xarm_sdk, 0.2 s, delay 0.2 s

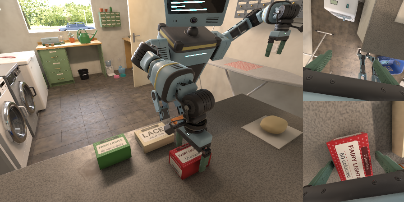R 629 -420 946, -1 -1 -100, -100 -1 1, 110. L 422 344 1169, 0 0 -100, 0 -100 0, 110. Camera 915 -711 1376, -78 40 -48, 47 88 -2
right.set_servo_cartesian([629.3, -419.9, 946.3, 179.6, -0.7, -89.6])
right.set_gripper_position(850)
left.set_servo_cartesian([421.6, 344.3, 1168.6, 180.0, 0.0, 0.0])
left.set_gripper_position(850)

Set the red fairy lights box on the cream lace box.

right.set_servo_cartesian([629.6, -419.1, 925.8, 179.8, -0.7, -89.5])
left.set_servo_cartesian([421.4, 344.4, 1168.7, 180.0, -0.1, 0.0])
